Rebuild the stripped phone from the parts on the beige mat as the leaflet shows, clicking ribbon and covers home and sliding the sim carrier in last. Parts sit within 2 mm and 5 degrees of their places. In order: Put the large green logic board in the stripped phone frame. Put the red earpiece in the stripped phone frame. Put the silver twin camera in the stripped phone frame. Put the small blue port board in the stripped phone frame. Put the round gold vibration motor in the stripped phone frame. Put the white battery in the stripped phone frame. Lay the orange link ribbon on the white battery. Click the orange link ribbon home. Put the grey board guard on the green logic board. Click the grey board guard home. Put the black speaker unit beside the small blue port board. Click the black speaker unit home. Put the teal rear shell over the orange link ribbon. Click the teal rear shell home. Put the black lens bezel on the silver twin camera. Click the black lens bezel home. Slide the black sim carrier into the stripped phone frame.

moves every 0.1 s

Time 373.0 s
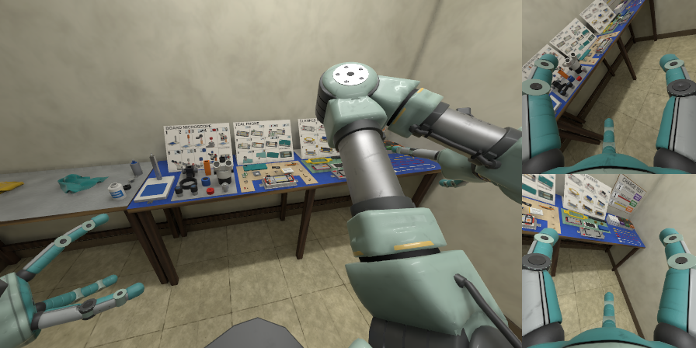C531 R607544349529527592595500470142t500418647i571541647m429541647e538511337 L433576298556526579582497443142t500582647i571459647m429459647e385621219 E467530

R500499499 L500499499
R500496499 L500496499
R500489498e498494502 L500490499e500491500
R500480498e498484501 L500480499e500482500
R500471498e498476501 L500471498e500473501
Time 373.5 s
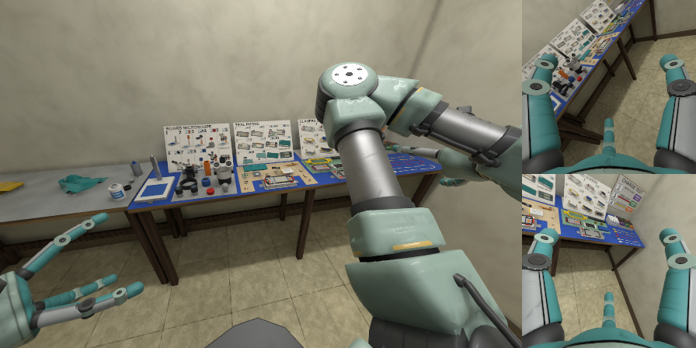C531 R607544349529527592595500470142t500418647i571541647m429541647e538511337 L433576298556526579582497443142t500582647i571459647m429459647e384620219 E467530

R501466498e496473501 L501466498e498468503
R501466499e496474501 L501466498e498469503
R500469499e497475502 L500469499e499470502
R500473499e498476502 L500473499e502474499
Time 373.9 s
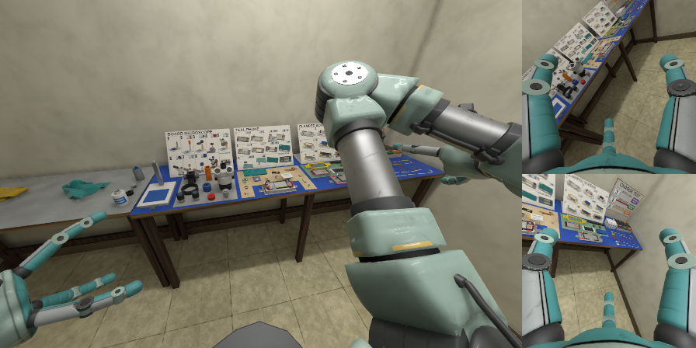C531 R607543349529527592595500470142t500418647i571541647m429541647e538511337 L433574298556526579582497443142t500582647i571459647m429459647e384619220 E467530

R500480498e500479503 L500480499e504480495
Re500487503
hold
hold
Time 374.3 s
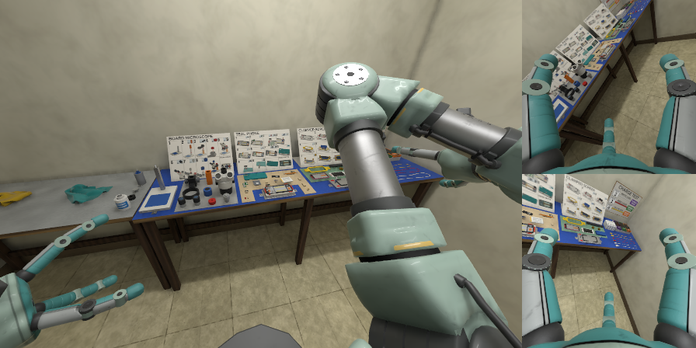C531 R607545349529527592595500470142t500418647i571541647m429541647e538511337 L433576298556526579582497443142t500582647i571459647m429459647e385621218 E467530

hold
R500498499 L489499492
L477499484
L460499473e491498460
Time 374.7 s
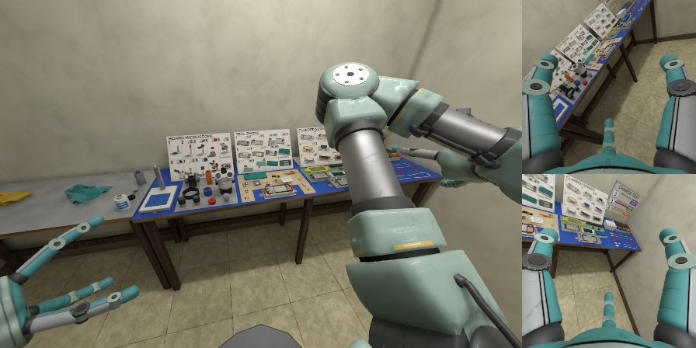C531 R607545349529527592595500470142t500418647i571541647m429541647e538511337 L430577296556526579582497443142t500582647i571459647m429459647e384621215 E467530

L451498466e491496453
L452498467e492495455
L460498472e494495464
L475498482
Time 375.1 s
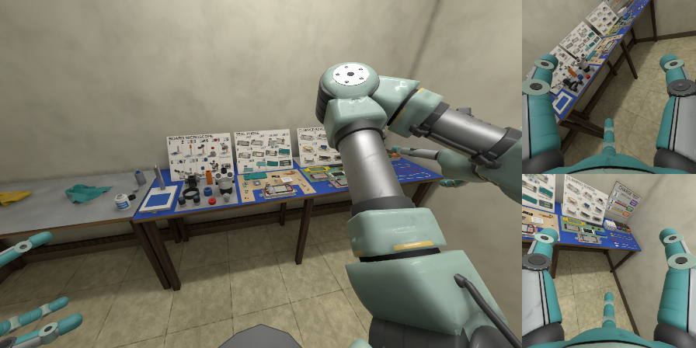C531 R607544349529527592595500470142t500418647i571541647m429541647e539511337 L416576287556525579582497443142t500582647i571459647m429459647e381619202 E467530

hold
hold
hold
hold
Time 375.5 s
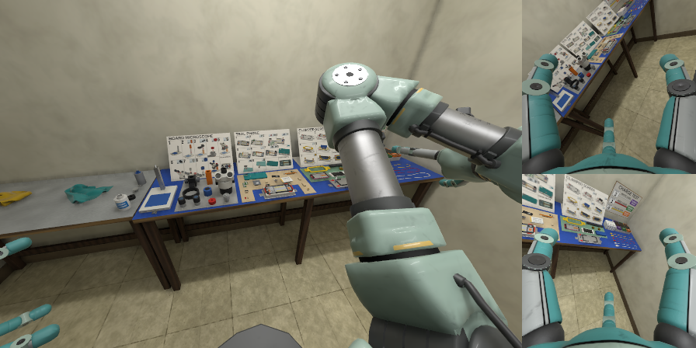C531 R607544349529527592595500470142t500418647i571541647m429541647e538511337 L412576285556526579582497443142t500582647i571459647m429459647e381619199 E467530

hold
hold
hold
L501498499
hold
L501498498
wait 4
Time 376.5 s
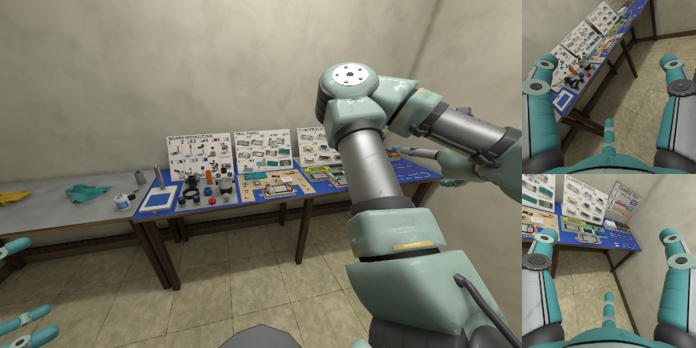C531 R607544349529527592595500470142t500418647i571541647m429541647e538511337 L412576284556526579582497443142t500582647i571459647m429459647e381619199 E467530

B501499499
B506496497
B512492495
B519488492
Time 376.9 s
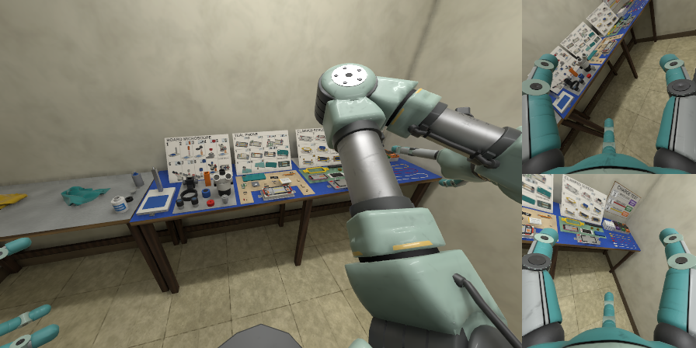C530 R607544350529527592595500470142t500418647i571541647m429541647e538512338 L412576285556525579582497443142t500582647i571459647m429459647e381619199 E467530

B526484489
B532480486
B537476483
B542473481
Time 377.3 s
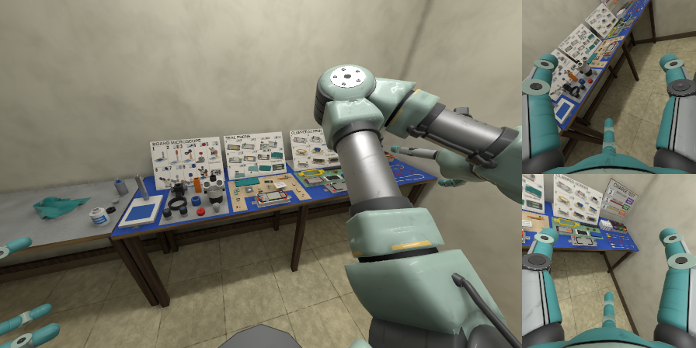C531 R607544350529527592595500470142t500418647i571541647m429541647e537512336 L412576285556525579582497443142t500582647i571459647m429459647e381619196 E467530

B547470479
B550467477
B553464475
B557462475
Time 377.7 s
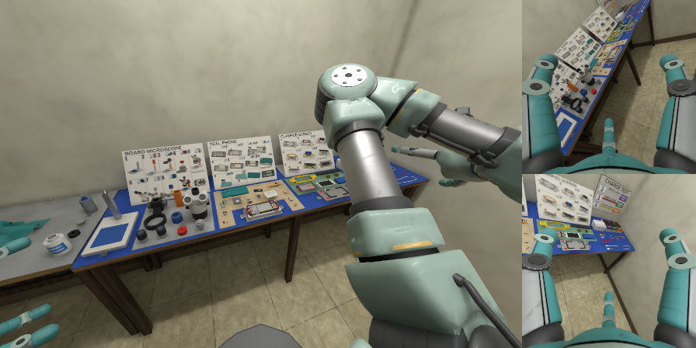C531 R607544350529527592595500470142t500418647i571541647m429541647e537512335 L412576285556525579582497443142t500582647i571459647m429459647e381619194 E467530

L502498500 B559461474
B560461473
B560460472
B561460472
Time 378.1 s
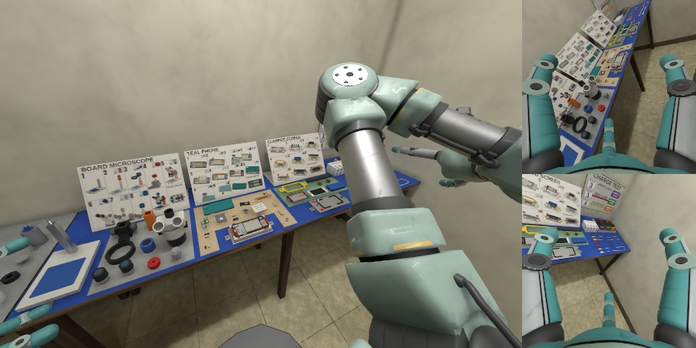C531 R607544349529527592595500470142t500418647i571541647m429541647e537511334 L412576284556526579582497443142t500582647i571459647m429459647e381619193 E467530

B560461473
B558462474
B556463475
B553465476
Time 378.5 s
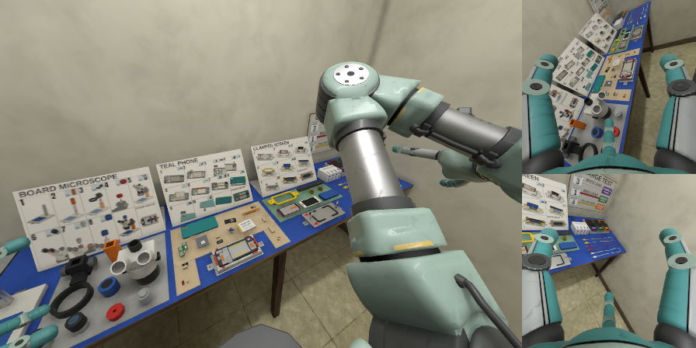C531 R608544349529527592595500470142t500418647i571541647m429541647e538511333 L412576284556526579582497443142t500582647i571459647m429459647e381619193 E467530

B550467477
B546470479
B541473481
B536477484
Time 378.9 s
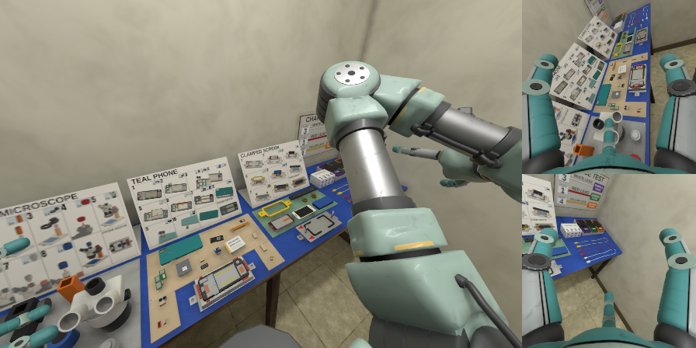C531 R608544349529527592595500470142t500418647i571541647m429541647e538511334 L413576284556526579582497443142t500582647i571459647m429459647e381618194 E467530

B530481487
B524485489
B518488492
B512492495
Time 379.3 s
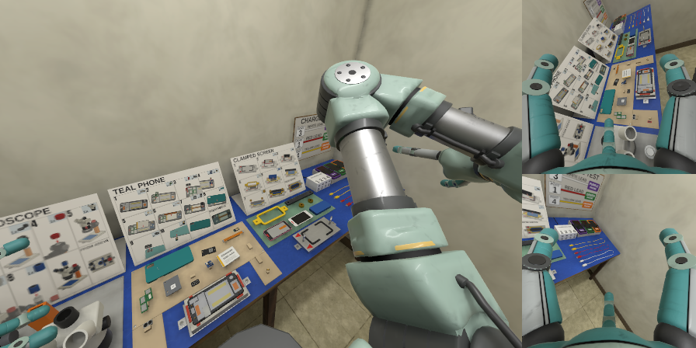C531 R608544349529527592595500470142t500418647i571541647m429541647e539510335 L413576284556526579582497443142t500582647i571459647m429459647e381618197 E467530

hold
hold
hold
hold
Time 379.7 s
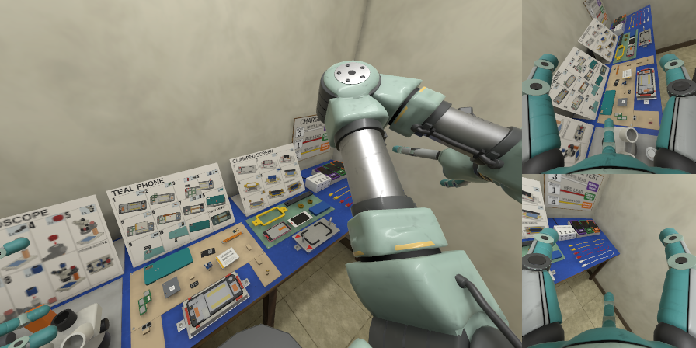C531 R608544349529527592595500470142t500418647i571541647m429541647e539511337 L412576284556526579582497443142t500582647i571459647m429459647e381619199 E467530

hold
hold
hold
hold
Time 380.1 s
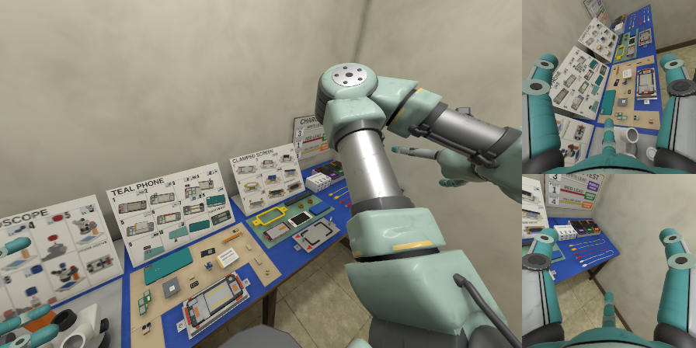C531 R607544350529527592595500470142t500418647i571541647m429541647e538511337 L412576284556526579582497443142t500582647i571459647m429459647e381619198 E467530

hold
hold
hold
hold
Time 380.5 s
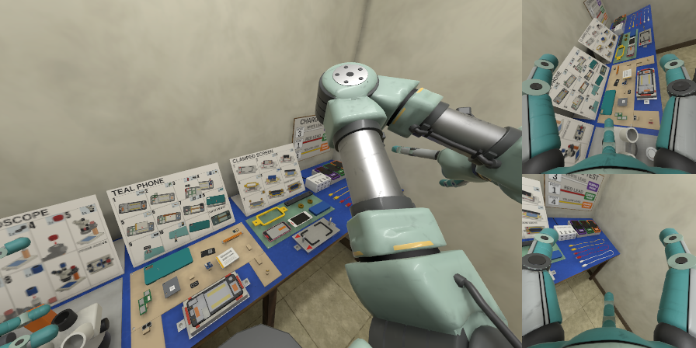C531 R607544349529527592595500470142t500418647i571541647m429541647e538511337 L412576284556526579582497443142t500582647i571459647m429459647e381619199 E467530

E501501
E516509
E544525
E577544
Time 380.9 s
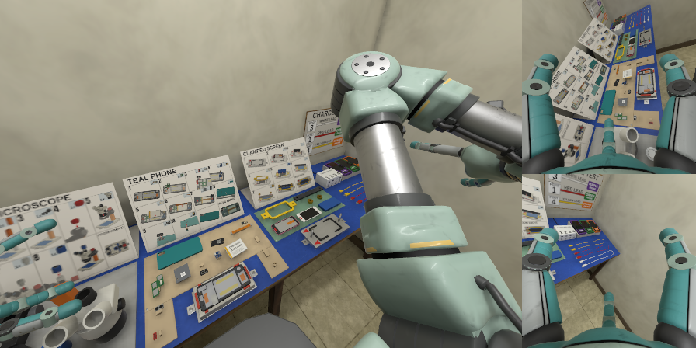C534 R619543339538527589592500461142t500418647i571541647m429541647e549510333 L418575293563526573576497435142t500582647i571459647m429459647e378617211 E472533

E601557
E606560
E590551
E557533
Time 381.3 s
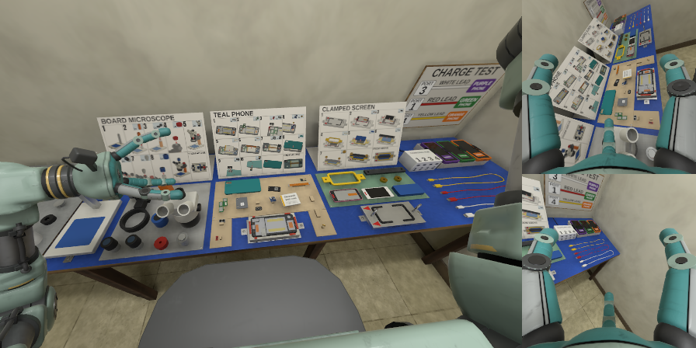C547 R654538282571527565568500427142t500418647i571541647m429541647e587505306 L452570322588526541543497410142t500582647i571459647m429459647e382612263 E496547

hold
hold
hold
hold
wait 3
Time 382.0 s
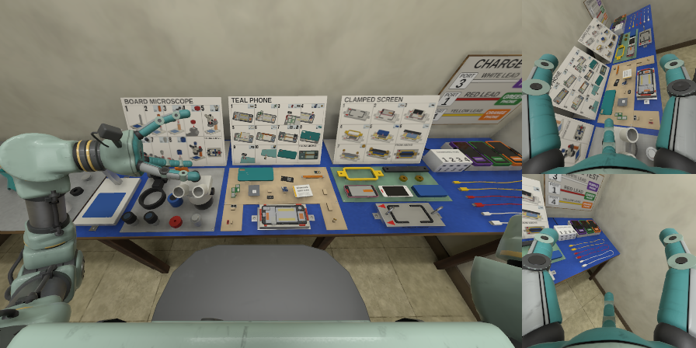C550 R656537273575527561563500423142t500418647i571541647m429541647e592504300 L458569325590526536537497407142t500582647i571459647m429459647e384611271 E500549

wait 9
R500499498
R500499497498500500500
R500500496496500499500
R500501495493500499500
R501502494490500499500
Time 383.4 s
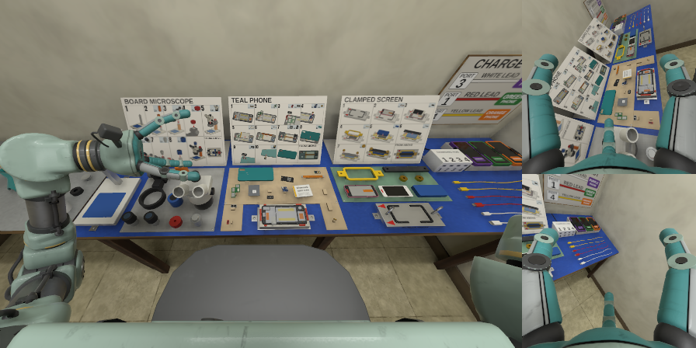C550 R657537272575529560563496423142t500418647i571541647m429541647e592504301 L458569325590526536537497407142t500582647i571459647m429459647e384611271 E500549

R501502493486500499500e502517511
R501502491483500498500e502521513
R500502489480500497500e503524514
R499501487478500497500e504525513
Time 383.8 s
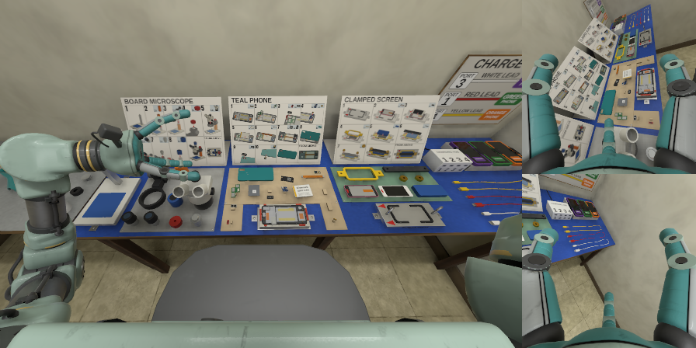C550 R657539269576538553563480425142t500418647i571541647m429541647e593509303 L458569325590526536537497407142t500582647i571459647m429459647e384611271 E500549

R499500486475501497500
R498499484471501498500
R497498482468501498500e503533515
R495496481465501498500e504536514
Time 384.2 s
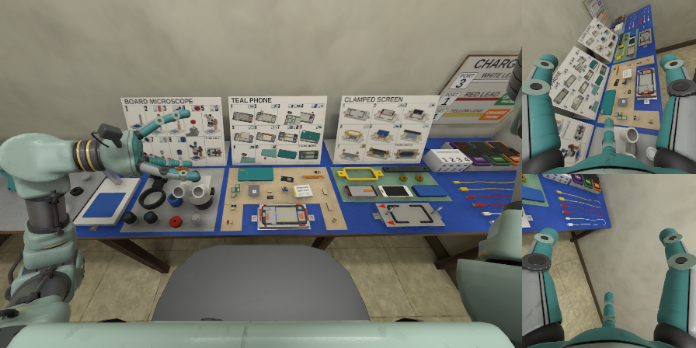C550 R656539264577551538562455435142t500418647i571541647m429541647e594517307 L458569325590526536537497407142t500582647i571459647m429459647e384611271 E500549

R494493480463502498500e505540514
R492490480460502498500e504542514
R489486481457503499500e504545512
R485482482454504499500e504550511
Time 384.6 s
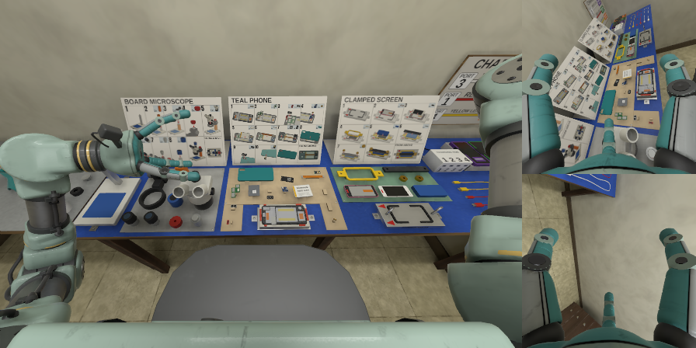C550 R653537257578561510560430460142t500418647i571541647m429541647e596529311 L458569325590526536537497407142t500582647i571459647m429459647e384612271 E500549

R481478483452505500500e505552509
R477474487450506500500e505554506
R472469491448508501500e506556503
R466466497446510501500e506559500
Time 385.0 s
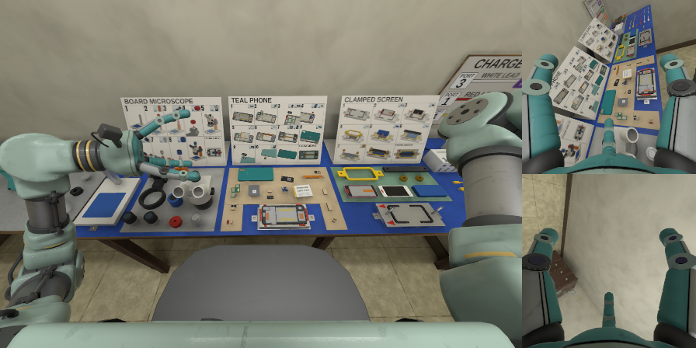C550 R646528252577556471559419499142t500418647i571541647m429541647e598545313 L458569325590526536537497407142t500582647i571459647m429459647e384611271 E500549

R460464505445512501500e506562497
R454463514444514501500e507564493
R447465523443517500500e505564489
R440468533443519499500e507565484
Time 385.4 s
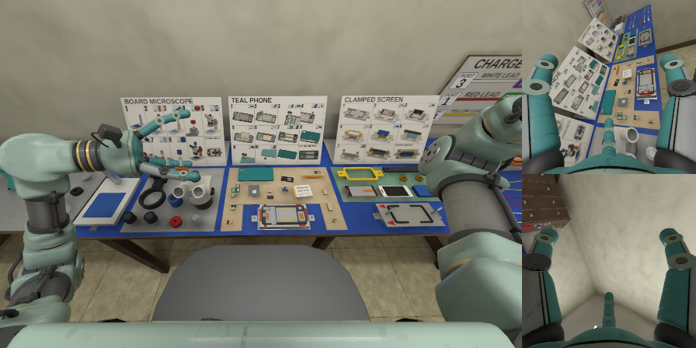C550 R631516256569525432563432538142t500418647i571541647m429541647e600565312 L458569325590526536537497407142t500582647i571459647m429459647e384611271 E500549

R432474544443522497500e506565480
R425484554444524495500e506565475
R418497563445526492500e506564470
R411513568446529489500e507562464
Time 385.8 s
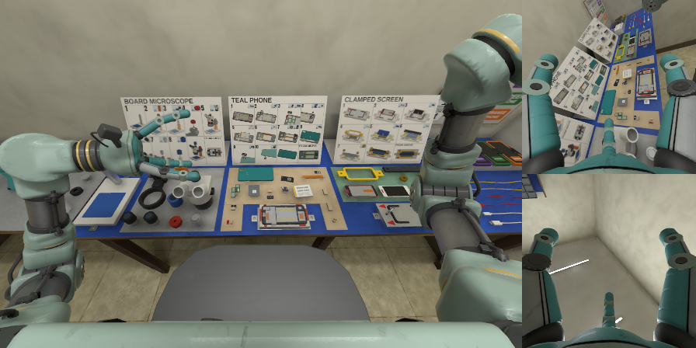C550 R606509273548473417573459555142t500418647i571541647m429541647e602585305 L458569325590526536537497407142t500582647i571459647m429459647e384611271 E500549

R402529568449533484500e511557458
R391543562454539478500e517546455
R381556550462546471500e527529454
R375572537474553462500e537510454
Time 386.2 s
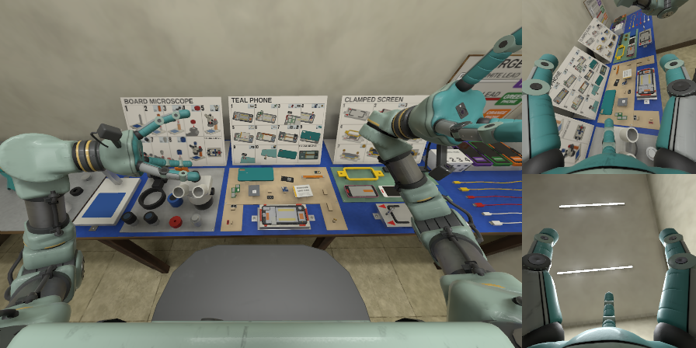C550 R570521293501427432585465539142t500418647i571541647m429541647e606601291 L458569325590526536537497407142t500582647i571459647m429459647e384611270 E500549

R378592528486557454500e545493455
R389614520500557450500e547481459
R407627510516551451500e540475470
R426622499532538457500e525475488
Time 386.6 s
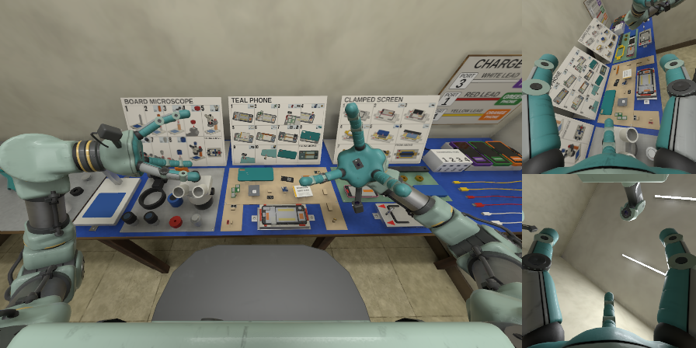C550 R532557301431444454566425491142t500418647i571541647m429541647e620599278 L458569325590526536537497407142t500582647i571459647m429459647e384611271 E500549

R441601490544523466500e509477508
R450578486552510474500e495479525
R456561488556500480500e486480536
R461551493558495484500e481478541
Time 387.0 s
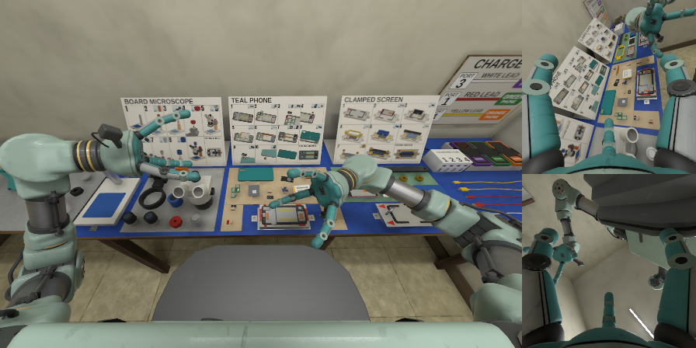C550 R515585297415495447540429442142t500418647i571541647m429541647e620593282 L458569325590526536537497407142t500582647i571459647m429459647e384612271 E500549

R467546500558491486500e478475543
R472542506558489487500e478472541
R478539512556488488500e478470538
R484535517552488487500
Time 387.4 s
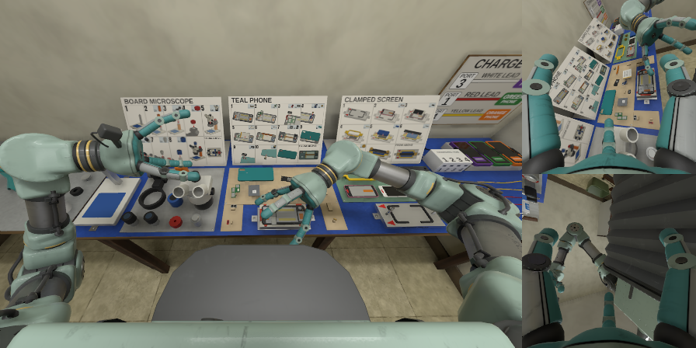C550 R506601299424540449542470414142t500418647i571541647m429541647e614585295 L458569325590526536537497407142t500582647i571459647m429459647e384611270 E500549

R491532520548488486500
R497527522544490485500
R501522523541491485500
R504517525539493486500
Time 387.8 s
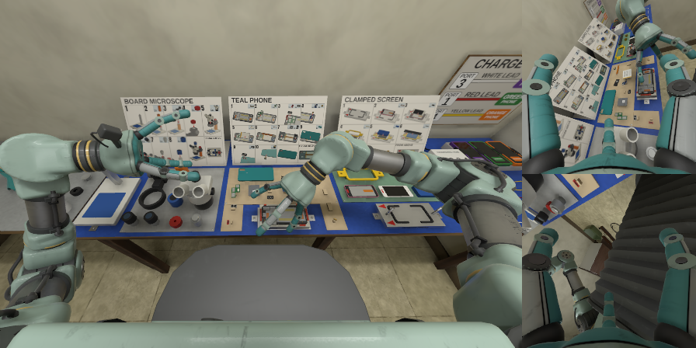C550 R505611306439572468550505414142t500418647i571541647m429541647e609575303 L458569325590526536537497407142t500582647i571459647m429459647e384611270 E500549

R506511527537494487500
R506506528535495488500
R505500529533496489500
R504495529532496491500e491470510
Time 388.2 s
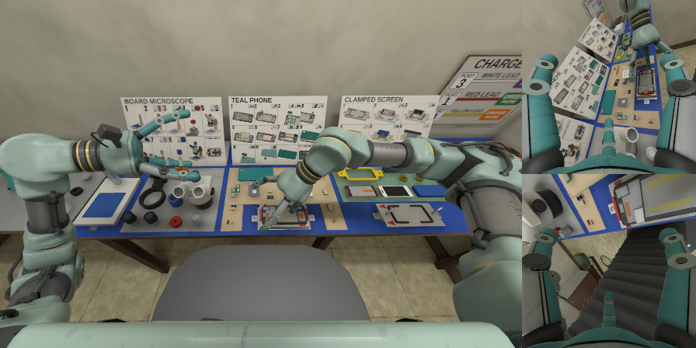C550 R507614316450587496557529423142t500418647i571541647m429541647e606566307 L458569325590526536537497407142t500582647i571459647m429459647e384611270 E500549

R503491528531496492500e492471509
R502487526529495494500e492471507
R501485524528495495500e494475505 Le500501503
R500483523526495496500e495478505
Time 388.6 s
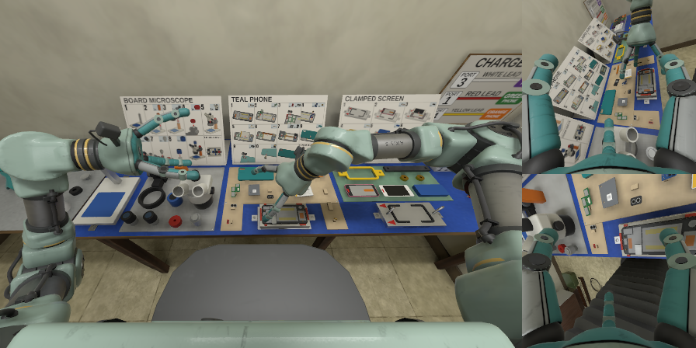C550 R508609326456587522564547439142t500418647i571541647m429541647e604556310 L458568325590526536537497407142t500582647i571459647m429459647e384611271 E500549

R499483520524495497500e496480503
R499484517522495497500e495482503
R500488514519495497500e496486502
R500489513517495498500e497488501
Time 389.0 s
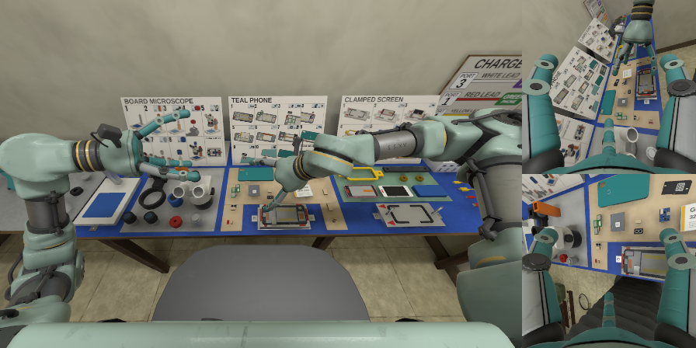C550 R508606332458581540569558456142t500418647i571541647m429541647e603551311 L458569325590526536537497407142t500582647i571459647m429459647e384612271 E500549

R500491510515495498500 Le500500501
R501493508514495498500
R501496506512496498500e500497500
R501496505510496498500e500496500
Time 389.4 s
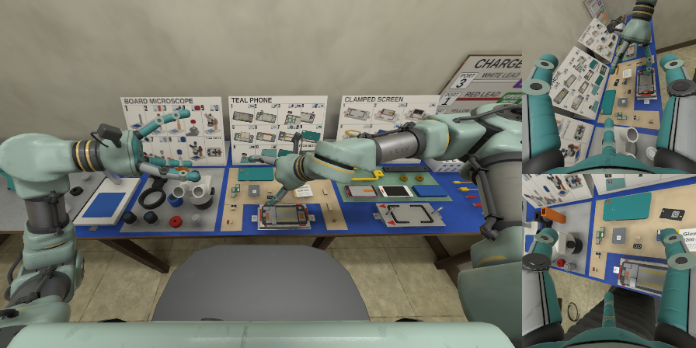C550 R508603336457576549572562468142t500418647i571541647m429541647e602548311 L458569325590526536537497407142t500582647i571459647m429459647e384611270 E500549

R500496504508497499500e501496500
R500497502506497499500e500498500
R500498501505498499500
hold
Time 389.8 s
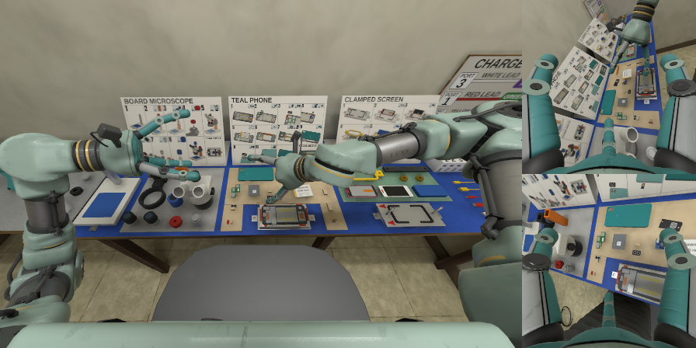C550 R508603337456573553574563475142t500418647i571541647m429541647e602547311 L458569325590526536537497407142t500582647i571459647m429459647e384611271 E500549

R501499500
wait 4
R501498498
hold
hold
R501498498
hold
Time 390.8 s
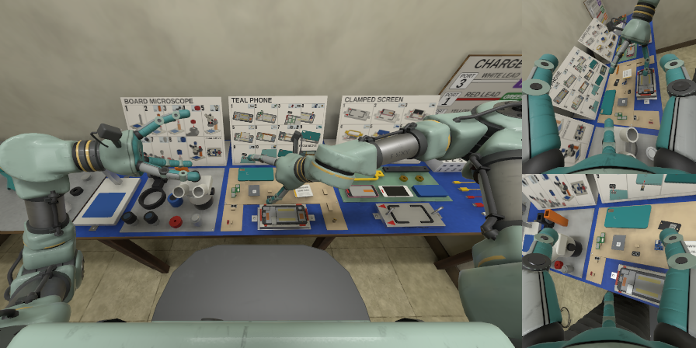C550 R508603337456572554574563476142t500418647i571541647m429541647e602547311 L458569325590526536537497407142t500582647i571459647m429459647e384611270 E500549

hold
R491497503499499499500t500502500i498499500m502499500
R480497508497499499500t500511500i491495500m509495500
R463502516497498503500t500512500i490494500m510494500
R450511522497498506500t500510500i491495500m509495500e462519520
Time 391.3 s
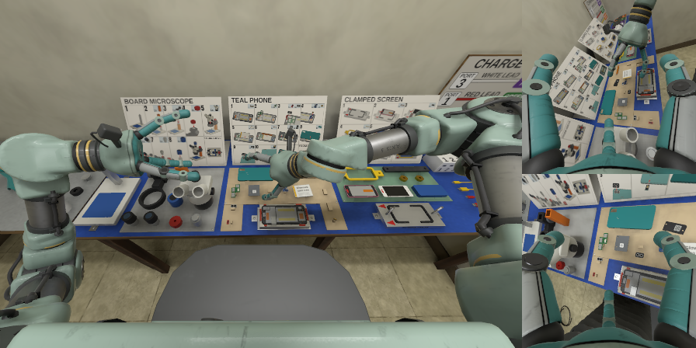C550 R503602339456573552574562475128t500428647i563536647m437536647e597547314 L458569325590526536537497407142t500582647i571459647m429459647e384611271 E500549

R444526525494498504500t500507500i491495500m509495500e451523523 Le501500501
R444538525489499497500t500505500i491495500m509495500
R452543522483499487500t500505500i491495500m509495500
R461547518477500479500t500506500i491495500m509495500
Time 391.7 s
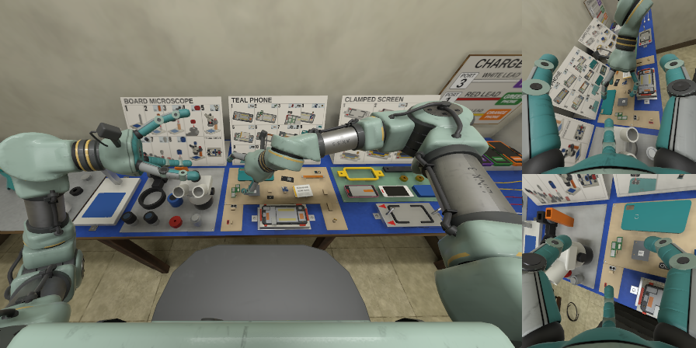C550 R485613347456579543576558470107t500436647i552530647m448530647e580552321 L458569325590526536537497407142t500582647i571459647m429459647e384611270 E500549

R469548513474500474500t500507500i491495500m509495500
R475549511473500472500t500508500i491494500m509495500
R480551508474500474500t500508499i490494498m510494498
R485552506477500476500t500508500i490494494m510494494
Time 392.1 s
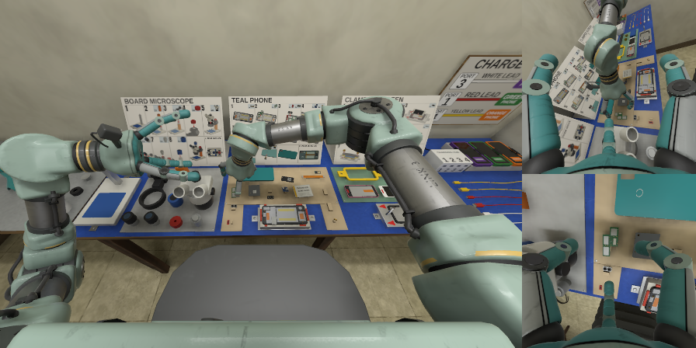C550 R477630351483597517588522458083t500445647i541523647m459524647e553553325 L458569325590526536537497407142t500582647i571459647m429459647e385611270 E500549

R489546503483500483500t500508500i490494490m510494490
R493536501489500489500t500509499i490494488m510494488
R497522500t500512493i496498494m504498494
R500511500498500497500t500512490i497498496m503498496
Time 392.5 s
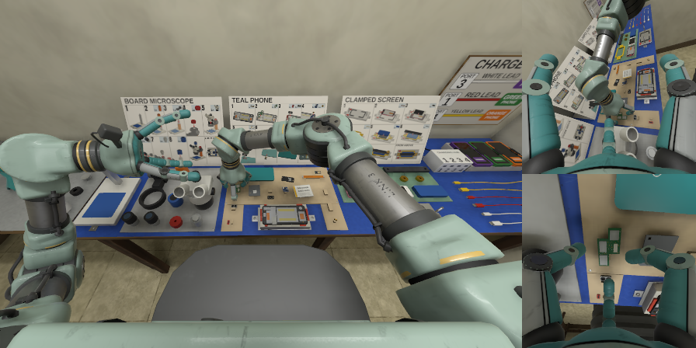C550 R475644352499600500590501456056t500458644i528516635m472516635e536561323 L458569325590526536537497407142t500582647i571459647m429459647e385611270 E500549

R501503500t500511489i501501500m499500500
Rt500511497i491495495m509495495
Rt500497503i499500499m501499499
Rt500498500
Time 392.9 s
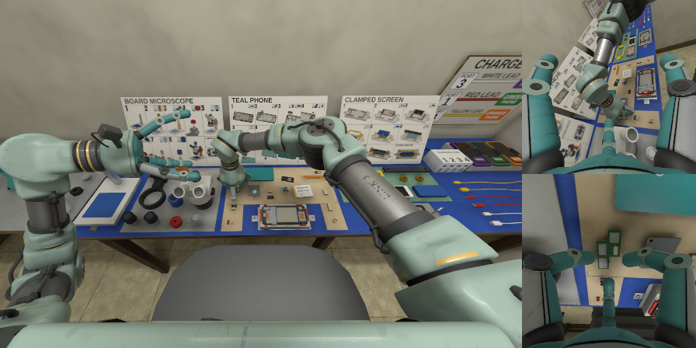C550 R475645352500600500590500456041t500469638i524514632m476514632e534561322 L458569325590526536537497407142t500582647i571459647m429459647e385611270 E500549

Rt500502495i498499499m502499499
Rt500512494i487492493m513493493
Rt500500498i501501500m499501500
Rt500499499i504502502m496503502
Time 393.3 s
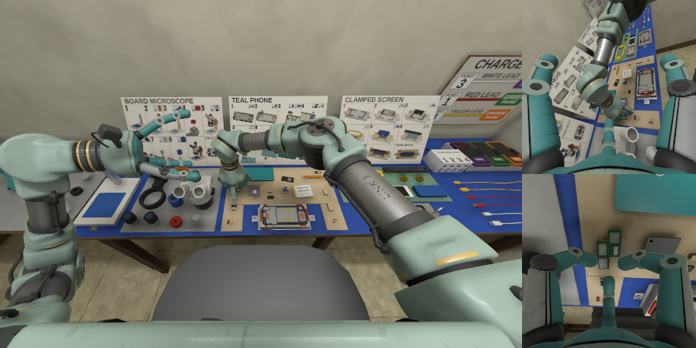C550 R475645352500600500590500456030t500474633i519511629m481511629e534561322 L458569325590526536537497407142t500582647i571459647m429459647e385611270 E500549

Rt500495500i508505504m492505504
hold
hold
hold
hold
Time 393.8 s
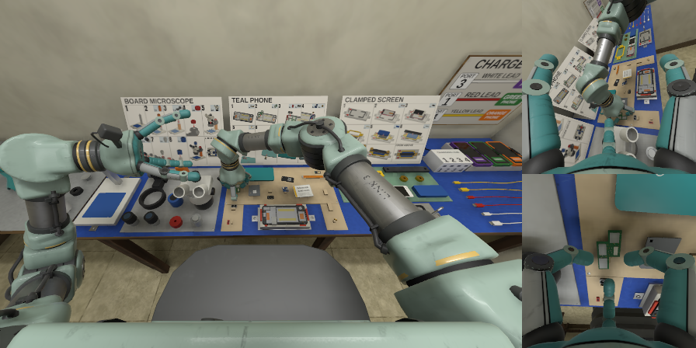C550 R475645352500600500590500456046t500469633i526516633m474516633e534561322 L458569325590526536537497407142t500582647i571459647m429459647e385611270 E500549

R501504498
R501510498
R501513498
R501512499
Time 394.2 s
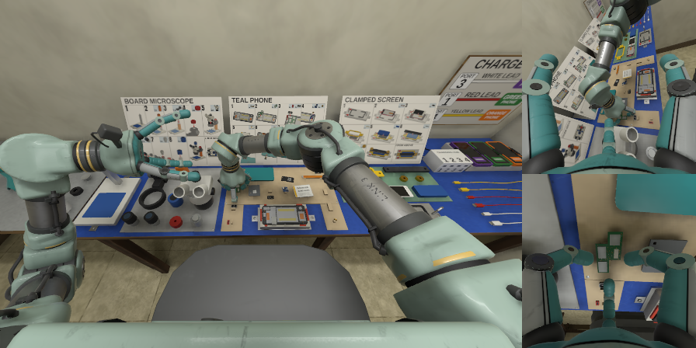C550 R475648352500600500590500456046t500469633i526516633m474516633e534563322 L458569325590526536537497407142t500582647i571459647m429459647e385611270 E500549

R501507499
hold
hold
hold
hold
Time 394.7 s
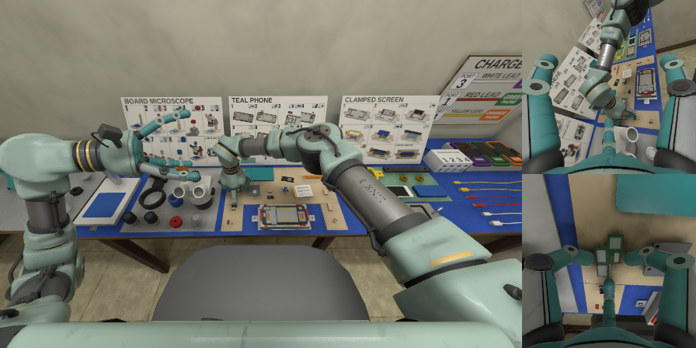C550 R475650352500600500590500456046t500469633i526516633m474516633e533565322 L458569325590526536537497407142t500582647i571459647m429459647e385611270 E500549

R501499499499500501500t500504500i495497500m504497500
hold
R501499499m505497500
Rt500506500i495497500m505497500
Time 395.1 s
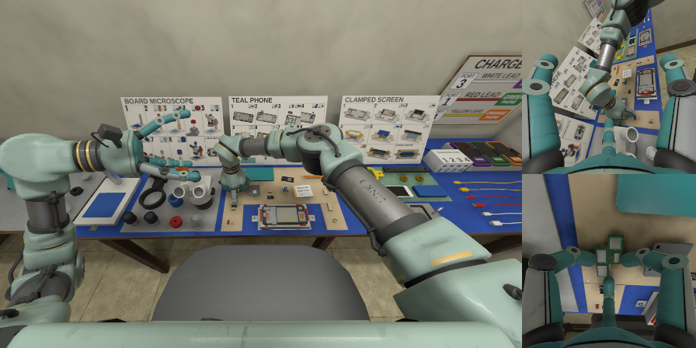C550 R474650352500600499590500456037t500472633i523513633m477513633e533565322 L458569325590526536537497407142t500582647i571459647m429459647e385611270 E500549

Rt500502499i498499499m502499499
Rt500503498i495497497m504498497
Rm504497497
R501498499m504498498
